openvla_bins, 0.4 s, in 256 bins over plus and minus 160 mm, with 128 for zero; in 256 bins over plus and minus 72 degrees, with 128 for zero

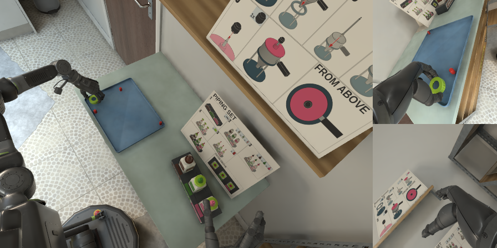R 102 193 497, 22 -91 35, 96 15 -22, 96, tips 15 -12 123, 21 106 124, 4 106 125, -13 107 122, -28 104 102. L -478 -130 1153, -13 44 89, -98 -17 -6, 40, tips 15 -19 124, 24 -74 125, 6 -74 125, -10 -40 62, -21 -40 56. Base. Camera 1067, 13 -44 -89

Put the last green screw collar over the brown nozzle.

128 128 128 128 128 128 255 128 128 128 128 128 128 128 128 128 128 128 128 128 128 128 184 152 92 125 132 138 67 128 128 128 128 128 128 128 128 128 128 128 126 128 127 126 128 128 128
